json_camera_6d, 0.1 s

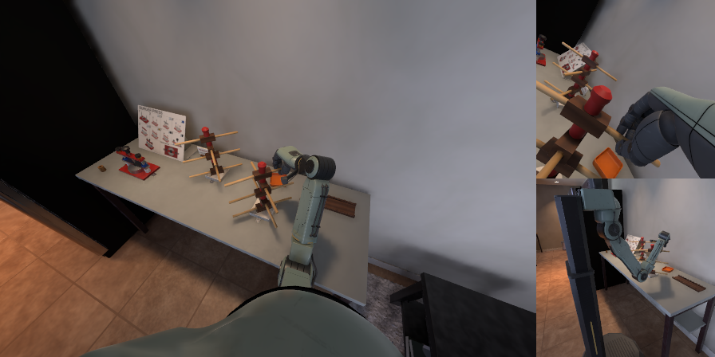R 49 -41 768, -19 41 89, -35 -88 33, 7, tips 19 44 148, 30 70 149, 8 70 149, -13 52 68. Base. Head 23 46. Camera 798, 0 -70 -72
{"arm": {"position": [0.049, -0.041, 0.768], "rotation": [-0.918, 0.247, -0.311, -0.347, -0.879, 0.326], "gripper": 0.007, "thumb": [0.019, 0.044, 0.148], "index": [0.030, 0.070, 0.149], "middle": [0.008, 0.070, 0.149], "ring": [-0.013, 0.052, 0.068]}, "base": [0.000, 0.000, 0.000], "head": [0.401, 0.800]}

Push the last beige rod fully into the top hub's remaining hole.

{"arm": {"position": [0.046, -0.040, 0.768], "rotation": [-0.917, 0.248, -0.313, -0.349, -0.879, 0.325], "gripper": 0.005, "thumb": [0.020, 0.043, 0.148], "index": [0.030, 0.070, 0.149], "middle": [0.008, 0.070, 0.149], "ring": [-0.013, 0.052, 0.068]}, "base": [0.000, 0.000, 0.000], "head": [0.401, 0.800]}
